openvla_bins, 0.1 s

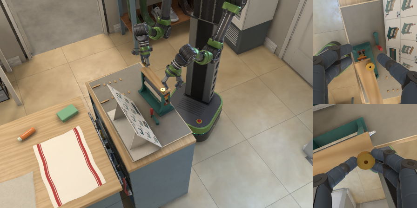R -69 -262 2025, 0 58 81, -32 -77 55, 20, tips 0 -19 145, 12 18 147, -12 17 146. L 90 -99 1798, -3 71 70, -97 14 -19, 40, tips 0 29 145, 12 -28 147, -12 -28 147. Base. Camera 2571, -2 -62 -79

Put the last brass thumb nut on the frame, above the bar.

128 128 128 128 128 128 10 128 128 128 128 128 128 128 128 128 128 128 128 128 128 128 80 128 128 128 128 128 128 128 128 128 128 128 128
